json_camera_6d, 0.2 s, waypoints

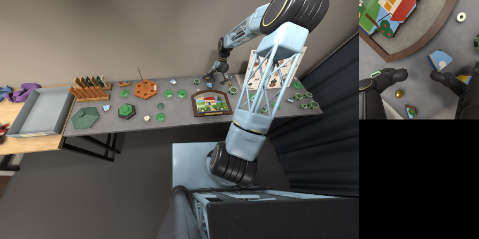R 310 -308 988, 3 65 76, -70 -53 48, 45, tips 0 -35 158, 30 122 159, 0 33 161, -30 125 157. Base. Head -2 63. Camera 804, 0 -45 -89
{"arm": {"position": [0.310, -0.308, 0.988], "rotation": [-0.713, 0.546, -0.440, -0.700, -0.527, 0.481], "gripper": 0.045, "thumb": [0.000, -0.035, 0.158], "index": [0.030, 0.122, 0.159], "middle": [0.000, 0.033, 0.161], "ring": [-0.030, 0.125, 0.157]}, "base": [0.000, 0.000, 0.000], "head": [-0.030, 1.099]}

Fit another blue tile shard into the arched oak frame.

{"arm": {"position": [0.310, -0.307, 0.987], "rotation": [-0.714, 0.545, -0.440, -0.700, -0.527, 0.482], "gripper": 0.046, "thumb": [0.000, -0.036, 0.158], "index": [0.030, 0.126, 0.156], "middle": [0.000, 0.033, 0.160], "ring": [-0.030, 0.124, 0.157]}, "base": [0.000, 0.000, 0.000], "head": [-0.028, 1.099]}
